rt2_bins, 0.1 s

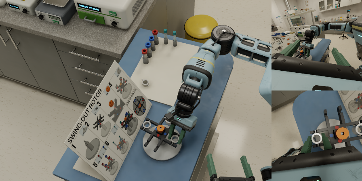R 572 -88 1012, 30 41 -86, 81 -59 0, 33. L 425 116 1226, 6 -100 -7, -93 -3 -37, 110. Base. Camera 616 591 2296, 7 -59 -81, -99 4 -11

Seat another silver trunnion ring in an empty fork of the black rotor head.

0 128 128 128 128 128 128 197 128 128 128 128 128 128 0 128 128 128
